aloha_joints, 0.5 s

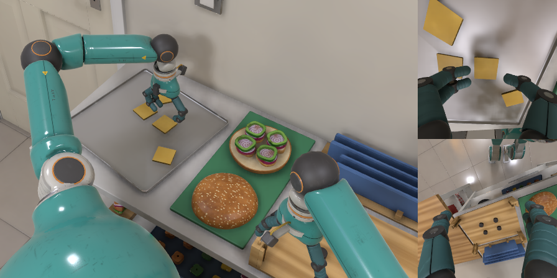R joints 156 83 -80 122 136 -102 -12, 323 -184 283, 0 0 -100, 0 100 0, 126, tips 0 -75 146, 12 74 147, -12 74 147. L joints 109 100 -84 100 -77 81 -55, 487 434 48, 0 0 -100, 19 -98 0, 53, tips 0 36 133, 12 -35 134, -12 -35 134. Torso joints 369. Base. Camera -149 -472 1168, 44 50 -74, 78 -63 4
[1.897, 1.739, -1.470, 1.745, -1.351, 1.417, -0.959, 0.42, 0.000, 0.036, 0.133, 0.012, -0.035, 0.134, -0.012, -0.035, 0.134, 2.730, 1.457, -1.398, 2.138, 2.371, -1.786, -0.216, 1.00, 0.000, -0.075, 0.146, 0.012, 0.074, 0.147, -0.012, 0.074, 0.147, 0.369, 0.000, 0.000, 0.000]

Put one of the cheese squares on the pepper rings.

[1.872, 1.741, -1.477, 1.754, -1.360, 1.385, -0.968, 0.42, 0.000, 0.036, 0.133, 0.012, -0.034, 0.134, -0.012, -0.034, 0.134, 2.730, 1.456, -1.398, 2.138, 2.371, -1.786, -0.215, 1.00, 0.000, -0.075, 0.146, 0.012, 0.074, 0.147, -0.012, 0.074, 0.147, 0.369, 0.000, 0.000, 0.000]
